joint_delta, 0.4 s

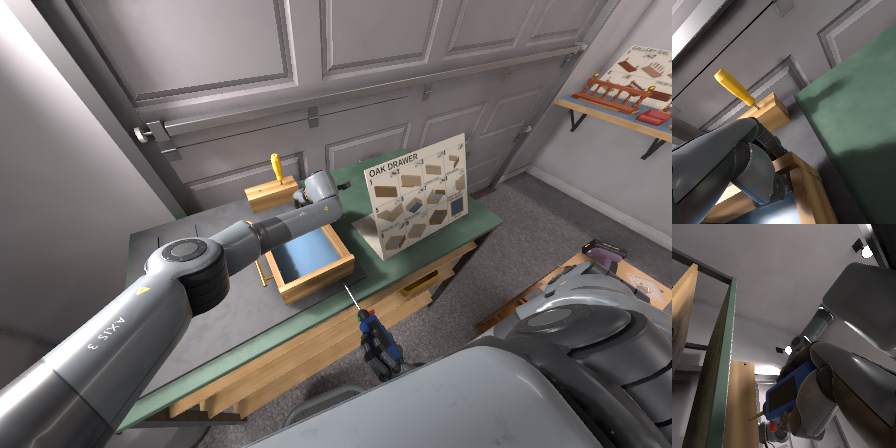R joints 16 65 -105 96 -126 -93 94, 239 -161 47, 98 19 2, -16 80 58, 34, tips 0 21 121, 25 66 124, 6 77 125, -14 68 121. L joints 75 -2 -85 45 41 -70 94, 673 -124 71, 1 1 -100, -95 -30 -1, 8, tips 15 -30 123, 24 -53 124, 6 -56 126, -14 -59 122. Torso joints 722. Base. Camera 125 -26 634, 62 -22 -75, -33 -94 0

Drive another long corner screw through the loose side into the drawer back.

R500501500501500500499485t513545483i498477491m500485496r501496499 L501495502493501492509492t514453473i498520490m500515493r501512495 B500500500
